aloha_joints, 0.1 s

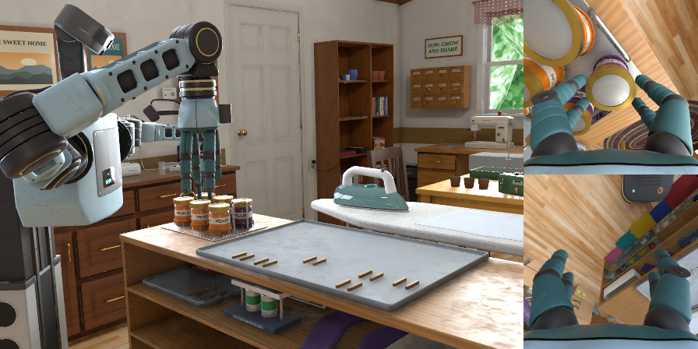R joints 130 76 -99 114 -68 113 132, 368 -330 315, 0 0 -100, 0 100 0, 112, tips 19 -66 131, 19 66 131, -19 66 131, -19 -66 131. L joints 85 104 -92 66 94 -85 -127, 251 720 106, 0 0 -100, -2 100 0, 64, tips 19 40 131, 19 -40 131, -19 -40 131, -19 40 131. Torso joints 701. Base. Camera 473 -1216 445, -1 99 -14, 100 0 -4
[1.490, 1.820, -1.598, 1.152, 1.633, -1.479, -2.221, 0.57, 0.019, 0.040, 0.131, 0.019, -0.040, 0.131, -0.019, -0.040, 0.131, -0.019, 0.040, 0.131, 2.274, 1.328, -1.727, 1.994, -1.184, 1.973, 2.303, 1.00, 0.019, -0.066, 0.131, 0.019, 0.066, 0.131, -0.019, 0.066, 0.131, -0.019, -0.066, 0.131, 0.701, 0.000, 0.000, 0.000]

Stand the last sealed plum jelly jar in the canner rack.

[1.505, 1.832, -1.460, 1.169, 1.569, -1.617, -2.212, 0.57, 0.019, 0.041, 0.131, 0.019, -0.040, 0.131, -0.019, -0.040, 0.131, -0.019, 0.041, 0.131, 2.274, 1.329, -1.727, 1.994, -1.184, 1.973, 2.303, 1.00, 0.019, -0.066, 0.131, 0.019, 0.066, 0.131, -0.019, 0.066, 0.131, -0.019, -0.066, 0.131, 0.701, 0.000, 0.000, 0.000]
